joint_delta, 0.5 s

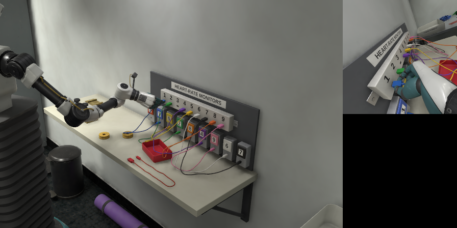R joints 11 41 77 -25 -61 151, 491 -669 1061, 80 -41 -44, -46 -89 -1, 3, tips 15 35 124, 15 62 125, 6 44 64, -10 41 57, -22 41 52. Torso joints 444. Base. Camera -1256 -1430 1829, 85 34 -41, 37 -93 1

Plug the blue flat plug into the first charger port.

R550473455476491498497t504531486i506469485m500501499r500501499l500501499 B500500500
